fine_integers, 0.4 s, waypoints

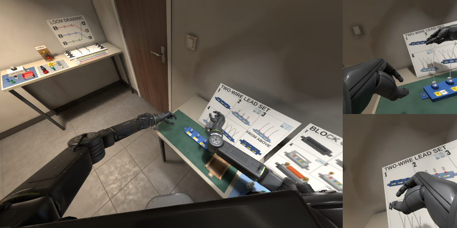R 532 -300 173, 94 13 -32, 25 -91 35, 6, tips 12 26 105, 13 52 106, 6 37 62, -8 34 55, -18 33 50. L 560 -75 95, -7 -68 -73, -65 58 -49, 8, tips 13 -24 105, 13 -54 105, 5 -37 62, -8 -34 55, -18 -33 50. Base. Camera 126 -8 696, 63 -7 -77, -11 -99 0
53195,-29996,17268,23632,6238,17509,556,1225,2630,10453,1291,5195,10560,559,3698,6215,-810,3398,5529,-1821,3278,4997,56027,-7505,9493,8900,-25023,9552,840,1262,-2421,10482,1288,-5354,10527,515,-3687,6216,-825,-3417,5535,-1780,-3297,4998,0,0,0

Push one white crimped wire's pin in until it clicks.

53433,-29962,17327,23104,6187,18022,525,1229,2621,10455,1286,5215,10561,530,3684,6149,-825,3425,5470,-1794,3299,4943,56114,-7548,9449,8903,-25018,9532,858,1327,-2440,10486,1275,-5391,10530,500,-3638,6128,-827,-3417,5543,-1771,-3307,4959,15,5,6
